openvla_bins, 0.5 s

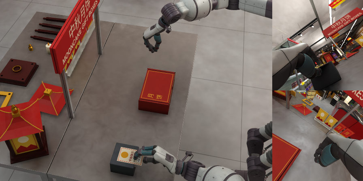R 101 -235 1964, 16 70 70, -96 -5 27, 0, tips 21 50 153, 30 65 154, 6 64 153. L 17 303 1576, -86 17 47, 45 68 58, 15, tips 22 -40 153, 30 -75 155, 6 -76 154. Base. Camera 2246, 0 -68 -74

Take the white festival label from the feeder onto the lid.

128 128 128 128 128 128 0 128 128 128 128 128 128 128 128 128 128 128 128 128 128 128 0 128 123 128 128 135 128 128 135 128 128 128 128
